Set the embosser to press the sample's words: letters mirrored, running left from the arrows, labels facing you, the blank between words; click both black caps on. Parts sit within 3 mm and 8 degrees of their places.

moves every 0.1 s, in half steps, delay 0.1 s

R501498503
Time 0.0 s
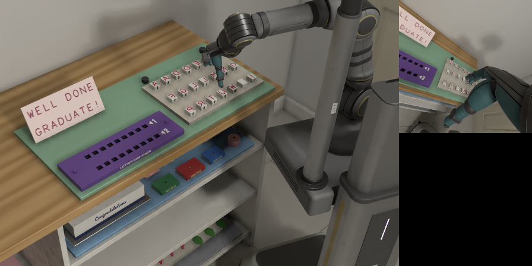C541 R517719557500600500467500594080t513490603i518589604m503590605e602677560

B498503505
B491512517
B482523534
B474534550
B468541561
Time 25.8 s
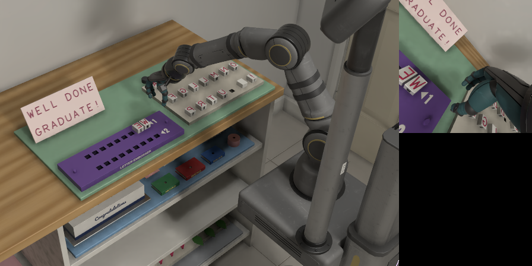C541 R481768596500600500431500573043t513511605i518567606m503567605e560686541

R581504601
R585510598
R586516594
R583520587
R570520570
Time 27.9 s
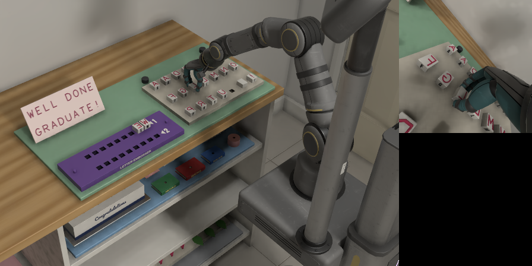C541 R504778622500600500432500573025t513518605i518556606m503556606e569690556

Rt501510498
Rm500498499
Ri500492498
hold
R502492501t500508499
R500478500
R495464496
R488452488
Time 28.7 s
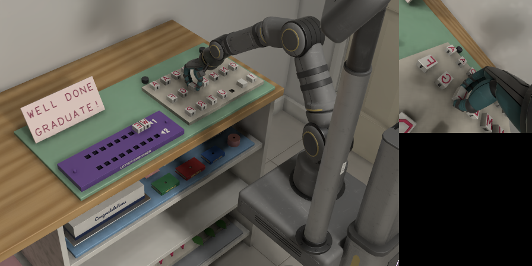C541 R504776622500600500432500573024t512519605i518555606m503557605e570689555

R468450472
R446452452e488486467
R425464430
R412478416
R407490405
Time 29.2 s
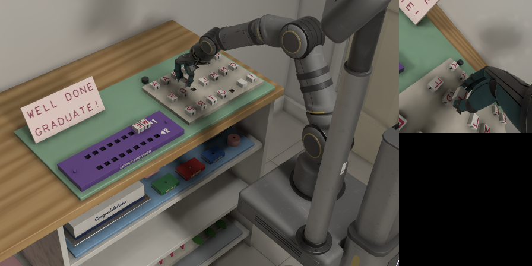C541 R494768612500600500432500573024t512519605i518555606m503557605e566686548

R406496398
R410498393
R412498390
R417498387t502509498
R421500387
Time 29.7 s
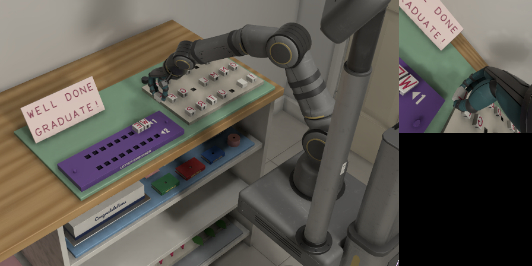C541 R475767590500600500432500573024t512519605i518555606m503557605e557687539

R426504387
R431510389
R442514400
R455516421
R472512447
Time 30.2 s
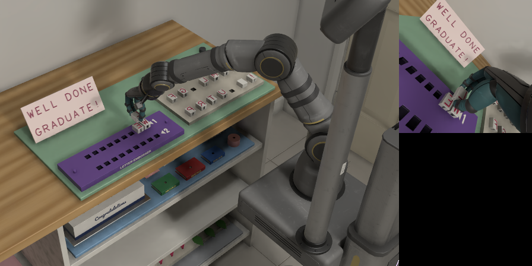C541 R462769569500600500432500573024t513519605i518555606m503557605e550690531

R486508472
hold
hold
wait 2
R502502501
R500506500
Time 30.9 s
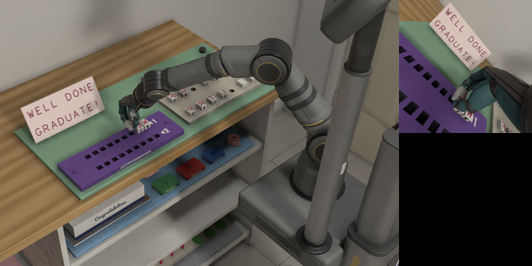C541 R459770565500600500432500573024t513519605i518555606m503557605e548690529

R499510502
R499514502
R501514503
R502514501
R502514501
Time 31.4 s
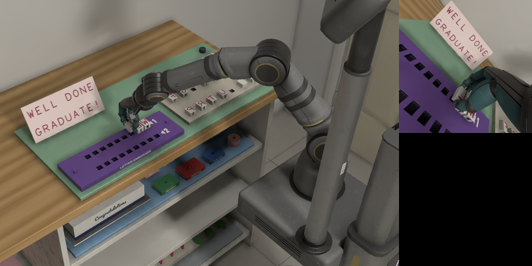C541 R459773565500600500432500573024t513519605i518555606m503557605e547691529

R502514501
R501514503
R501514503
R501516503
R502514501
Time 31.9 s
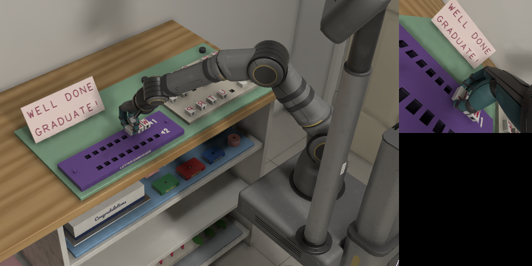C541 R459776565500600500432500573024t513519605i518555606m503557605e546692529

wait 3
Rt501505499i500496499m500499500
R499498502t500501500i500499500m500499500
Rt500499500i500501500m500501500
R501496503t500498500i500502500m500502500
R502486501t500498500i500502500m500503500
R503470503t500498500i500503500m500503500
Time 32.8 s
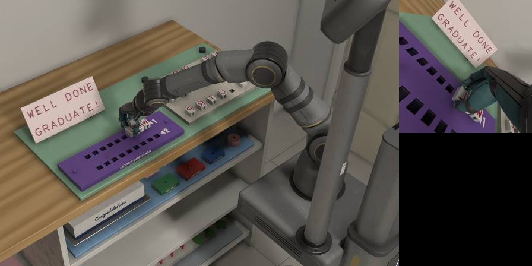C541 R459777565500600500432500573027t512517605i518557606m503558605e546692529

R506456511t500494500i500509499m500507500
R514452528t500494500i500510499m500508500
R529462551t500496500
R543476574
R555488597
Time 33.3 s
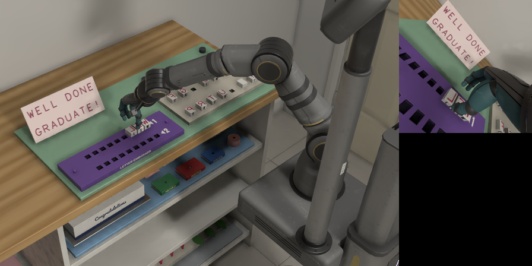C541 R462769570500600500432500573042t512512605i518567605m503567605e550689532

R565494609
R573498615
R579498617i499499500
R586500616
R589498615
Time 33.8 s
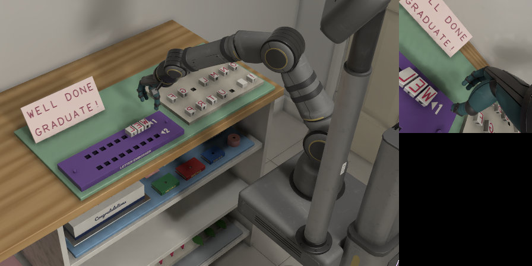C541 R476768592500600500432500573043t512511605i518567605m503567605e558687541

R594498613
R595500609
R600504604
R601510601
R602516594
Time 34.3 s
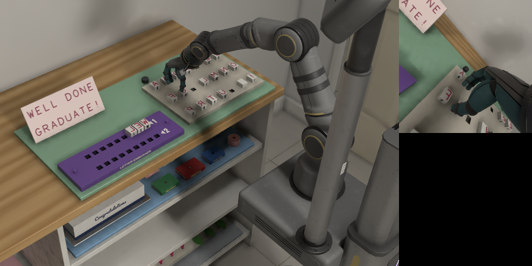C541 R495769614500600500432500573043t512511605i517567605m503567605e567687550

R598520586
R584520570
R564518550
R537512531
hold
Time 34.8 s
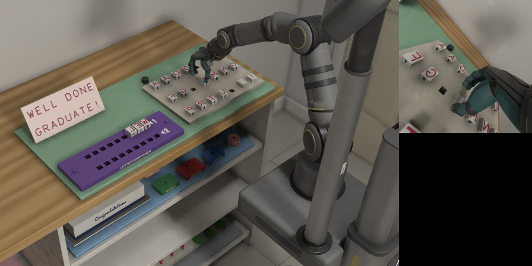C541 R512772628500600500432500573043t512511605i517567605m503567605e576689558

R507502505
hold
hold
hold
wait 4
R497510501t500505500i500495500m500495500
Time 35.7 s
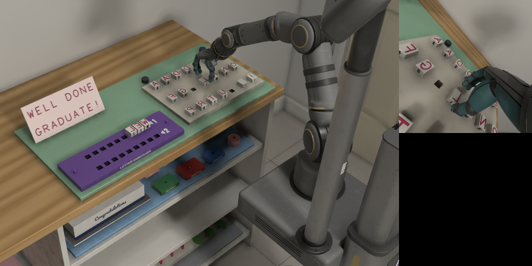C541 R513773629500600500432500573043t512511605i517567605m503567605e576689558

R497522501
R497530501t500505500i500495500m500495500
R498528499t500505500i500495500m500495500
R500520500t500504500i500495500m500495500
R500510500t500504500i500495500m500495500
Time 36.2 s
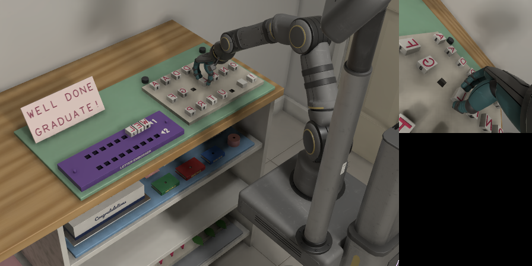C541 R512778629500600500432500573029t512518605i517560605m503560605e575691560

Rt500505500i500495500m500495500
Rt501500500i500495500m500495500
Rt500501500i500499500m500499500
Rt500506499i500497499m500499499
Rt500511498i500496499m500499499
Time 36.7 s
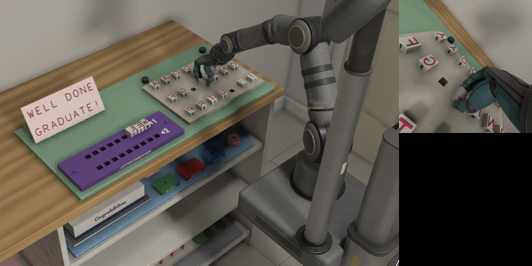C541 R512778629500600500432500573025t513518605i517556606m503556606e575691560

hold
Ri500495499m501497499
hold
R500492500
R500478500m500496499
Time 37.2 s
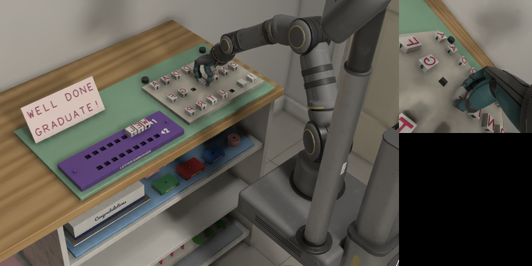C541 R513778629500600500432500573024t512520605i518556606m504557605e575691560

R494464498
R487454490
R469452476
R446452458
R427462441
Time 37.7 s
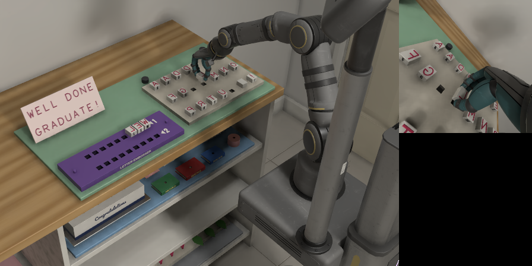C541 R508770626500600500432500573024t512520605i518556606m504557605e574688556

R411476428
R406488418
R403496410
R403498405e455500462
R406500403
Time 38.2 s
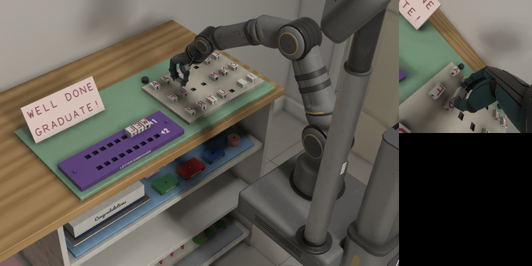C541 R490767610500600500432500573024t512520605i518556606m504556605e564687547

R410500400
R414500395500498500500t502509498m500497499
R416498394
R422498392
R424500390
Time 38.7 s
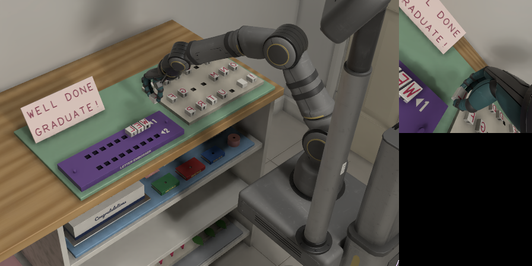C541 R472767589500600500431500573024t513520605i518556606m503556605e556688539

R429500390
R432504392
R438508394
R448514407
R460516425
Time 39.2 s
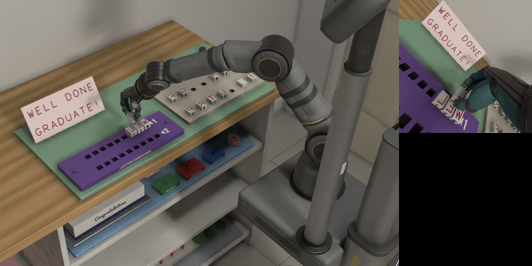C541 R458768567500600500431500573024t513520605i518556606m503556605e548691531

R475514451
R487508475
hold
hold
Rt500508498i500494498
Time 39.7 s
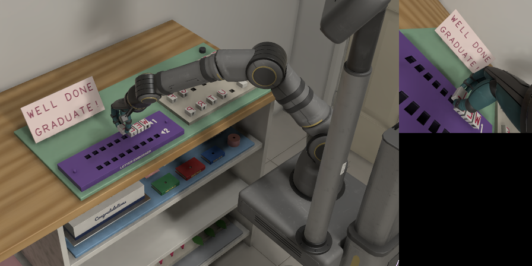C541 R455770561500600500431500573024t513520605i518556606m503556605e545693528

hold
hold
hold
R503498503
hold
hold
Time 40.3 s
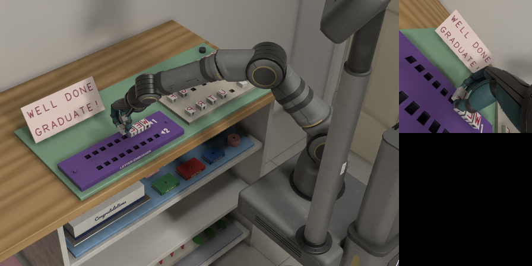C541 R455770561500600500431500573024t513520604i518556605m503556605e546693529

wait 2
R501502503
R503506503
R503510503
R503514503
R502514501
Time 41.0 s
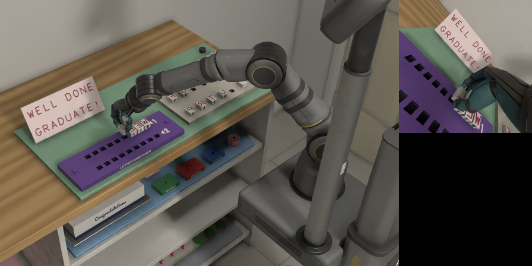C541 R455771561500600500431500573024t513520604i518556605m503556605e545693529

R502514501
R502514501
R502514501
R499514502
R501514503
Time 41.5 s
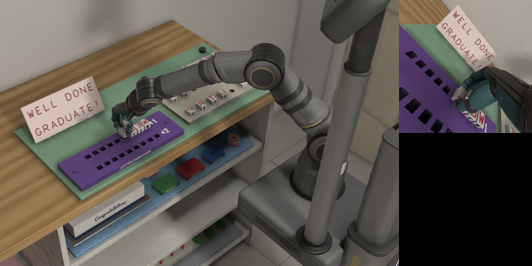C541 R455774561500600500431500573024t513520604i518556605m503556605e544694528

R501514503
hold
hold
hold
hold
